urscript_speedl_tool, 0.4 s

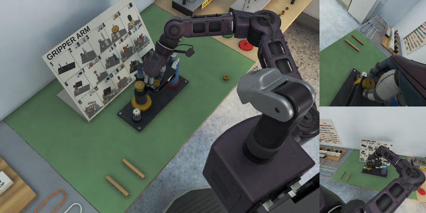R -15 846 626, 0 100 0, -71 0 -70, 21, tips 11 22 105, 20 55 106, 5 55 106, -8 34 55, -17 32 50. Base. Camera 1022, 0 85 53, 100 0 0

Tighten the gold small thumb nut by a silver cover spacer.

speedl(in_tool([-0.001, -0.002, -0.001, 0.02, -0.01, 1.44]), a=5)
rq_move(243)
set_thumb([0.005, 0.035, -0.009])
set_index([-0.002, -0.017, -0.005])
set_middle([0.000, -0.005, -0.006])
set_ring([0.000, 0.000, -0.007])
set_little([-0.001, 0.000, -0.005])
set_base([0.000, 0.000, 0.000])
